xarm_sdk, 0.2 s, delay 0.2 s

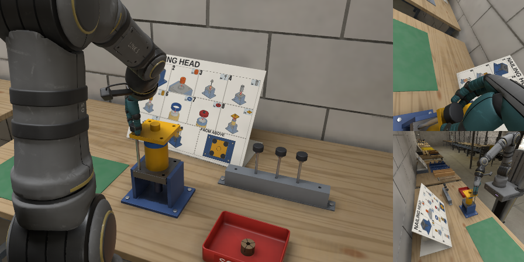R 457 147 220, -1 -1 -100, 76 65 -2, 32, tips 12 17 105, 20 61 106, 6 61 106. Base. Camera -177 -264 605, 82 33 -47, 38 -92 0
arm.set_servo_cartesian([457.3, 146.9, 220.0, -179.1, 0.1, 130.9])
arm.set_gripper_position(334)
arm.move_thumb(12.5, 17.0, 104.5)
arm.move_index(20.1, 61.4, 105.5)
arm.move_middle(5.8, 61.1, 105.6)
base.move(0.0, 0.0, 0.0)

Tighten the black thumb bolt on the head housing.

arm.set_servo_cartesian([458.7, 148.9, 220.5, -179.9, 0.2, 184.5])
arm.set_gripper_position(335)
arm.move_thumb(12.6, 16.6, 104.5)
arm.move_index(20.1, 61.6, 105.5)
arm.move_middle(5.8, 61.2, 105.5)
base.move(-0.1, -0.1, 0.0)
